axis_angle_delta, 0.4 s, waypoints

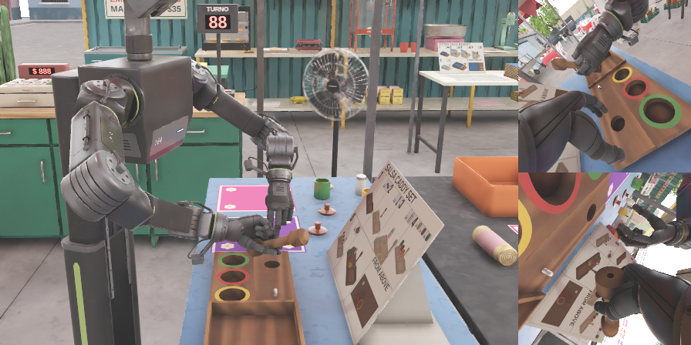R 452 -170 140, 93 -25 -28, 26 97 0, 5, tips 13 31 104, 20 47 105, 5 49 105, -8 34 54, -18 33 49. L 391 0 112, -11 2 -99, -39 92 6, 61, tips 13 -2 105, 20 -75 105, 5 -76 105, -8 -34 56, -18 -32 50. Base. Camera 768 -1231 670, -30 90 -31, 95 32 0

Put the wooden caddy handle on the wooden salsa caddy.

right position: -1.9 2.5 0.0; rotation: 0.00 -0.03 1.00 11.5; gripper: 0.4; thumb: 0.0 0.1 0.0; middle: 0.0 0.0 0.0; ring: 0.0 0.0 0.0; little: 0.0 0.0 -0.1
left position: 3.5 2.2 5.0; rotation: 0.03 0.87 0.49 18.8; gripper: 5.2; thumb: 0.0 -0.4 0.0; index: 0.0 0.2 0.0; middle: 0.0 0.4 0.0; ring: 0.0 0.0 -0.1; little: 0.0 0.0 0.0
base: 0.0 0.0 0.0
